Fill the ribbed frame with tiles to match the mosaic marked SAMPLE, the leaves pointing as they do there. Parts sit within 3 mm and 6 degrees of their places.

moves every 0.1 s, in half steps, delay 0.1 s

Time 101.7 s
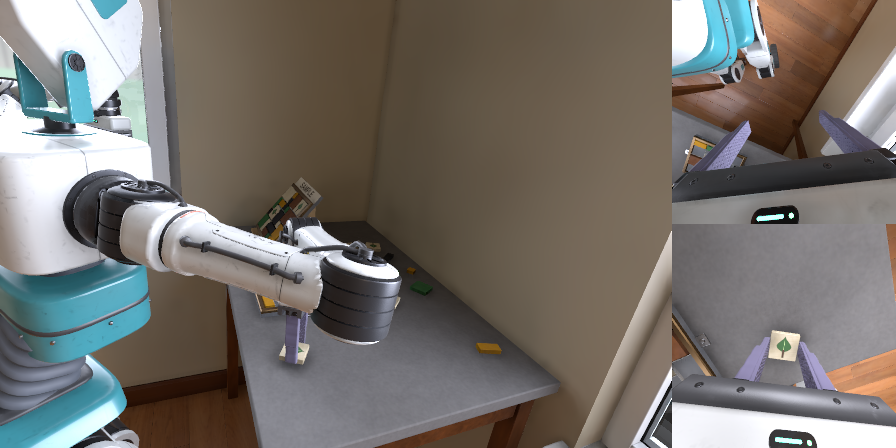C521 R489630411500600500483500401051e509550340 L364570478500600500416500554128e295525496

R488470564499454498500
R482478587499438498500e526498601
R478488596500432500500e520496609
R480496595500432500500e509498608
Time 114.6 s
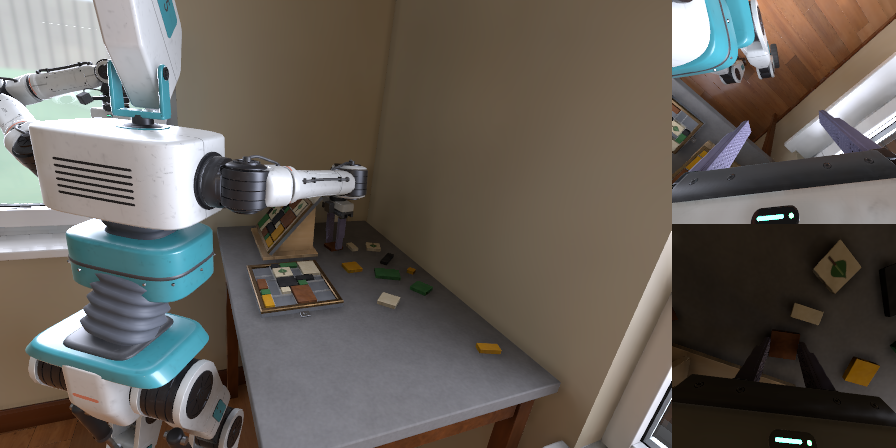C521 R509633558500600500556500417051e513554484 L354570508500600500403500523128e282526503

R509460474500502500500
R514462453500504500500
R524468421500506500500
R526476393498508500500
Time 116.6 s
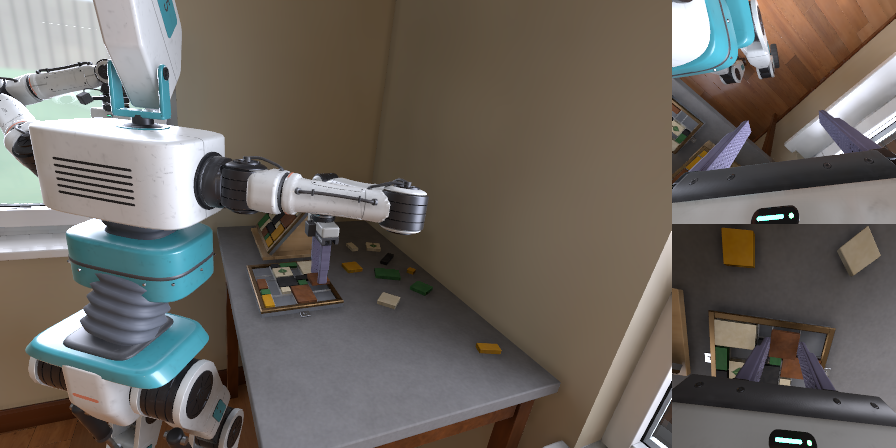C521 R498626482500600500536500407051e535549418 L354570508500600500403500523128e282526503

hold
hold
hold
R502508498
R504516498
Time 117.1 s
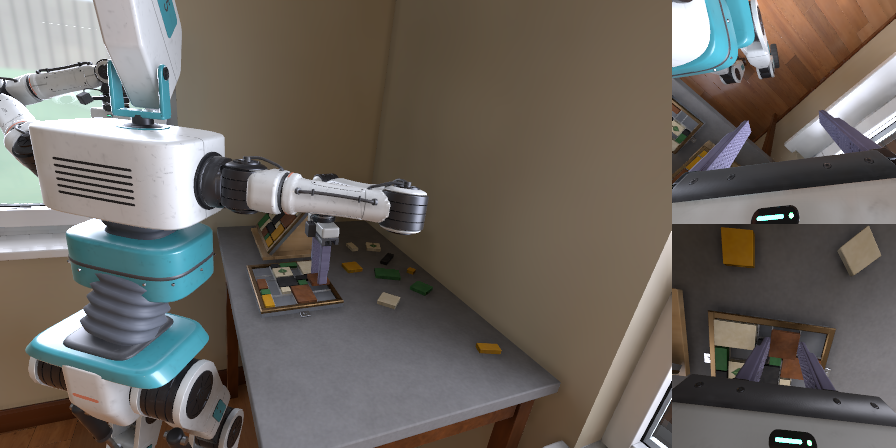C521 R498626482500600500536500407051e535549418 L354570508500600500403500523128e282526503

R502518498
R502514500
R500508500
hold
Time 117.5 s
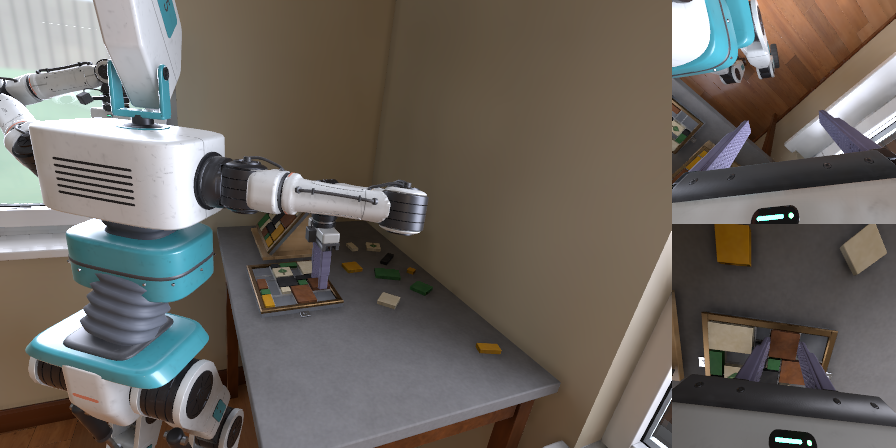C521 R498629482500600500536500407051e535550418 L354570508500600500403500523128e282526503

hold
R500500500500500500510
R500500500500498500509
hold
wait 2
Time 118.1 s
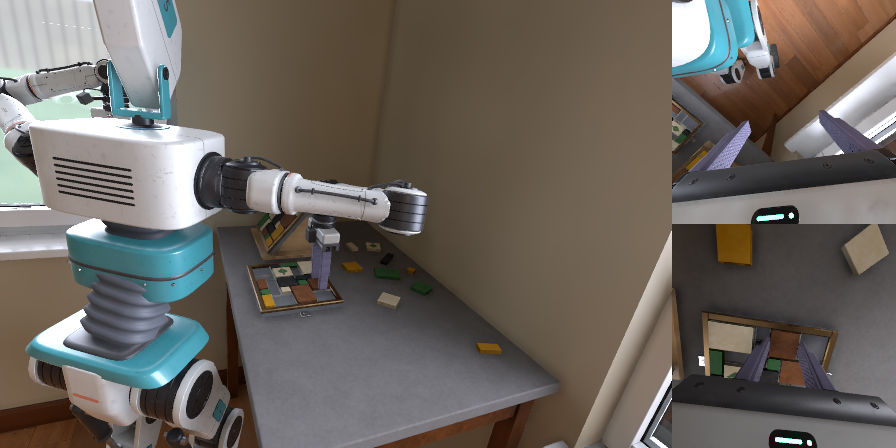C521 R498629482500600500536500407060e535550418 L354570508500600500403500523128e282526503

hold
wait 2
R504482498
R510468495500498500510
R523474487500492500500
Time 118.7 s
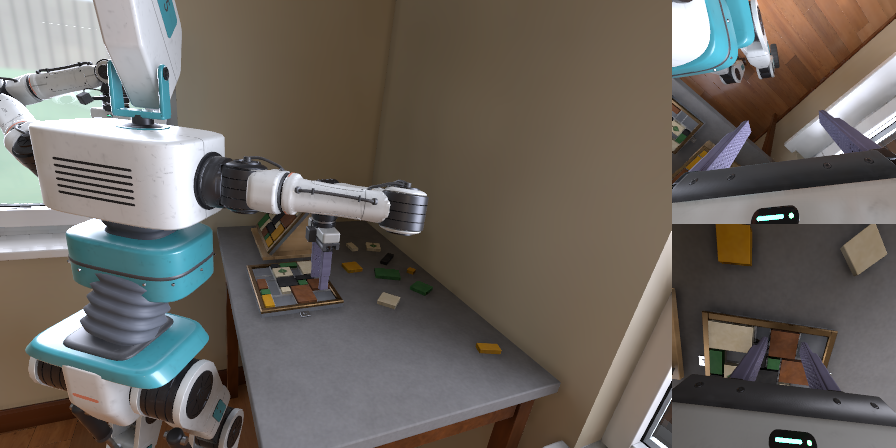C521 R499628482500600500536500407060e535550417 L354570509500600500403500523128e282526503

R541488478498486500500
R572496466500476500500e482500431 Le498500500
R595500453500468500500e472502414
R601500447500464500500e470502422
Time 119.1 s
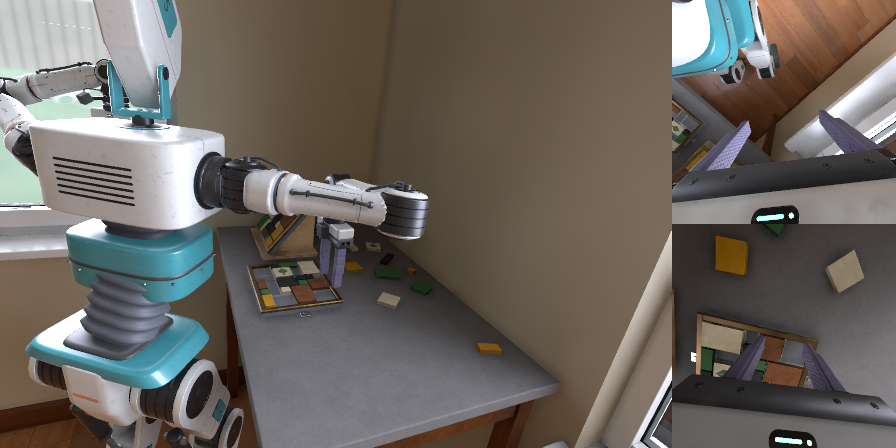C521 R506624478500600500544500410070e532549406 L354570509500600500403500523128e282526503

R603500445498464500500e469500432
R603500445500464498500e473500447
R603502445500464498500e474500457
R603500447498464498500e482502469
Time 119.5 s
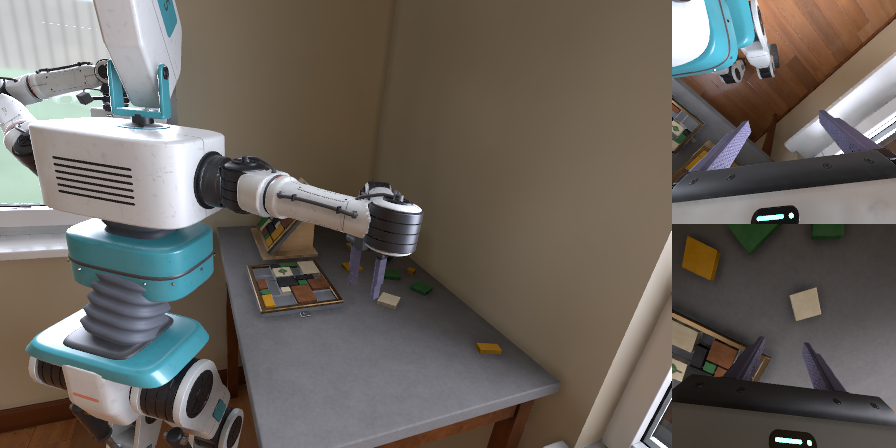C521 R528624467499600500566501425070e526549391 L354570509500600500403500523128e282526503

R605500447498464498500
R605500447500464498500
R603500447500462498500
R603500447500462498500e502504508
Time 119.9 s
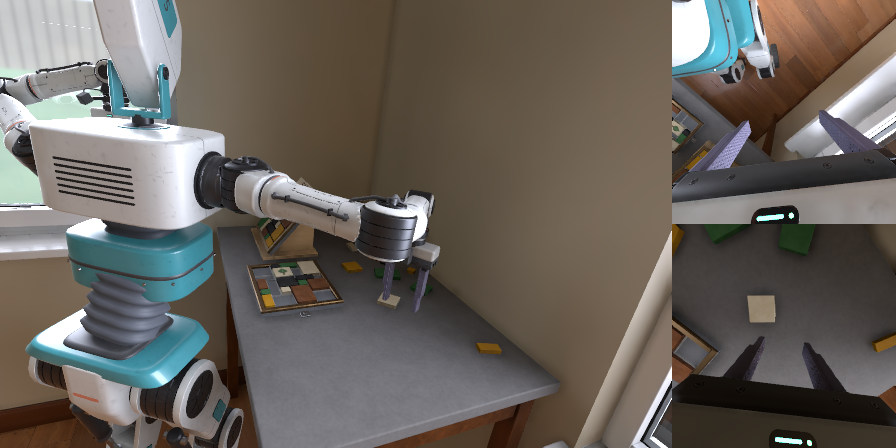C521 R554624453499600500586501448070e523549386 L354570509500600500403500523128e282526503

R603500449498464498500e509506514
R603500449498464498500e515502523
R603500449500464498500e520502533
R605500449500464498500e524502543
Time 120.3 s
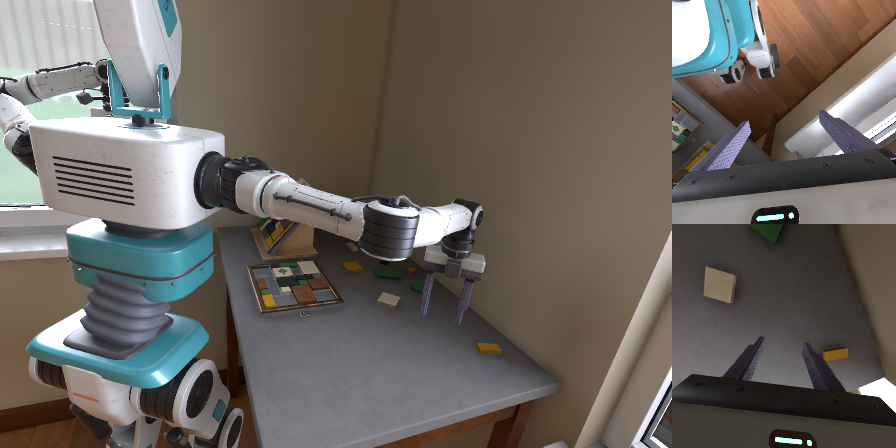C521 R577624441499600500597501474070e525549389 L354571508500600500403500523128e282526503

R601502451498464498500e527500555
R578508462498472498500
R553514475498480498500
R531514488
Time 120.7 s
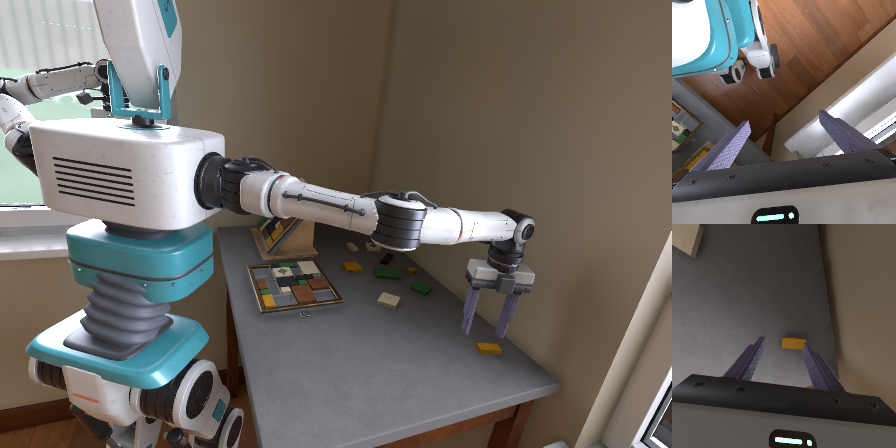C521 R598625430499600500600501498070e530549400 L354570508500600500403500523128e282526503

R512512497500496498500
R502508500500498498500
hold
hold
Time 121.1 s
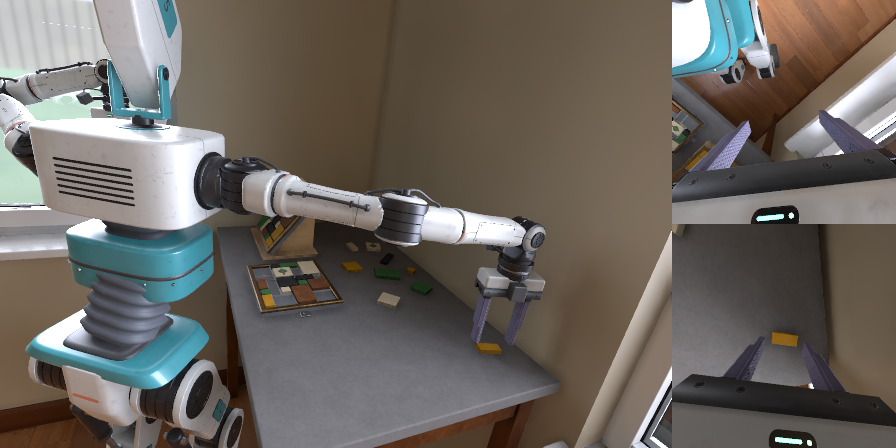C521 R601628429499600500600501503070e532550404 L354570508500600500403500523128e282526503

hold
R502512506
R502524508500498500500
R500526506
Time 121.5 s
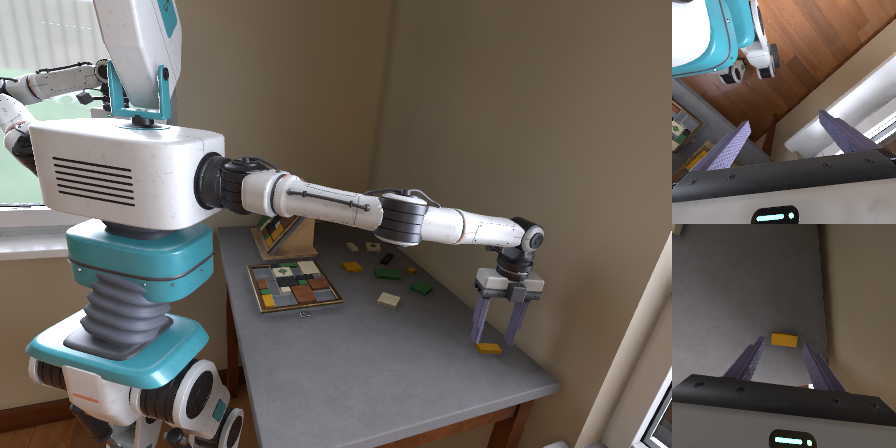C521 R602629429500600500600500503070e532550404 L354570508500600500403500523128e282526503

R500518502
R500508500
hold
hold
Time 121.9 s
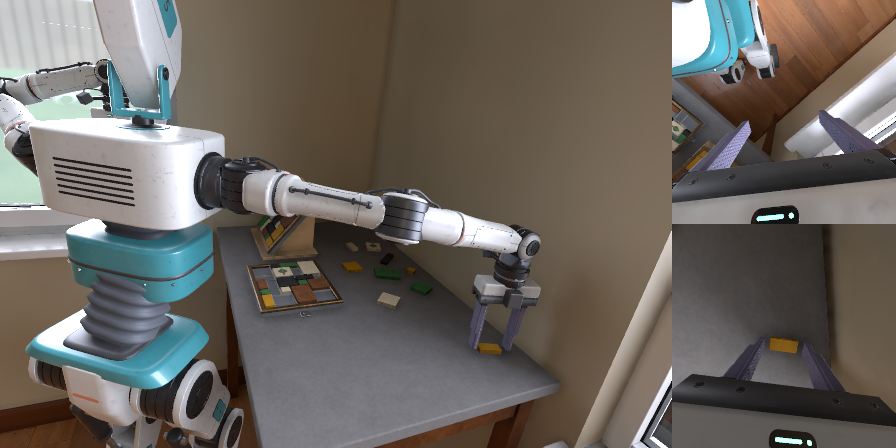C521 R602633430500600500600500504070e532550406 L354570508500600500403500523128e282526503

R500500500500500500472
R500502500
hold
hold
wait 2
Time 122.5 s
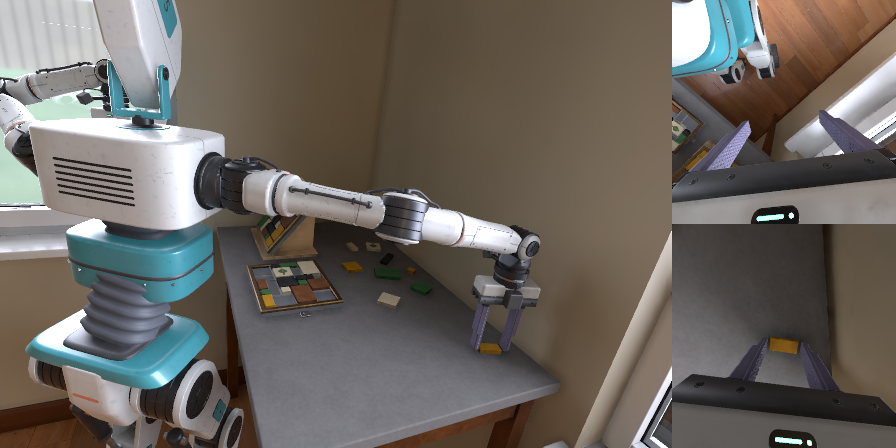C521 R602633430500600500600500504051e532550406 L354570508500600500403500523128e282526503

hold
hold
R496482502500498500500
R490466507500494500500
R473462515500488500500
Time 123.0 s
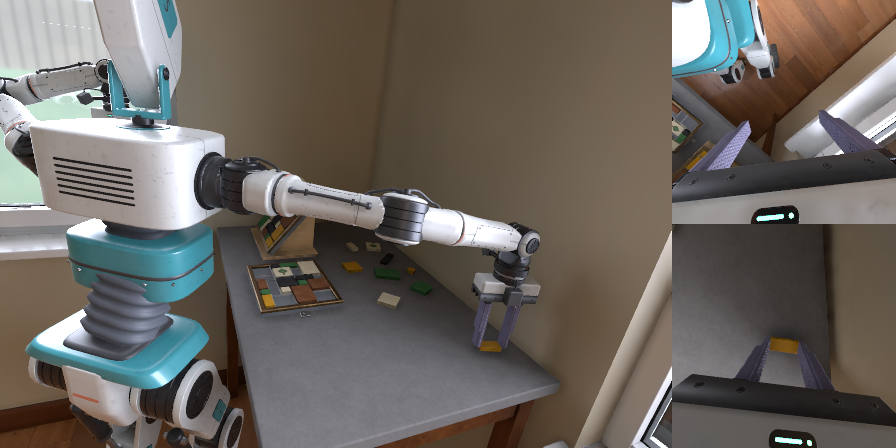C521 R601631430500600500600500505051e532550405 L354570509500600500403500523128e282526503

R455464526500480500500
R428468540500468500500e475502449
R403476553500458502500e475506449
R393488563500452502500e478502459
